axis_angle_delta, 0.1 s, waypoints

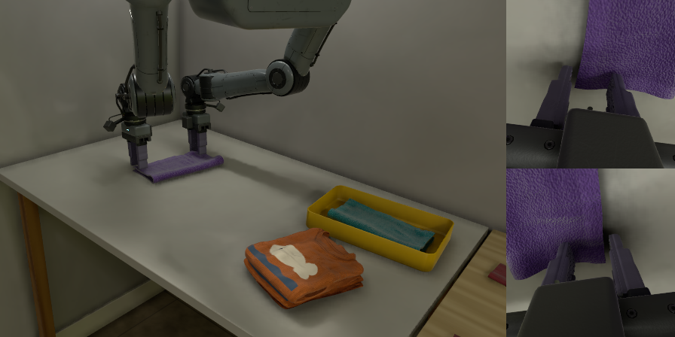R 462 -110 28, -12 -1 -99, 99 7 -12, 40. L 449 103 27, -13 -1 -99, -99 -7 13, 40. Base. Camera -808 628 612, 73 -56 -40, -59 -81 6

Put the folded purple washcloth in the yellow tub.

right position: 0.0 0.0 -1.1; rotation: 0.11 0.99 -0.02 0.3
left position: 0.0 -0.1 -1.1; rotation: 0.48 0.87 0.10 0.3
base: 0.0 0.0 0.0
